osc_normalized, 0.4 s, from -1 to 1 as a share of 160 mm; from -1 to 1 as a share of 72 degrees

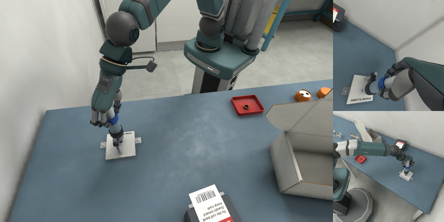R 698 142 160, 3 -12 -99, 93 37 -2, 33, tips 15 21 124, 22 70 125, 4 70 125. Base. Camera 793 480 576, -43 -46 -78, -74 68 0

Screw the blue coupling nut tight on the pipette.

[0.004, -0.017, 0.003, 0.425, -0.009, -0.521, 0.60, 0.000, -0.011, 0.003, -0.001, 0.010, 0.001, 0.000, 0.000, 0.000, 0.000, 0.000, 0.000]
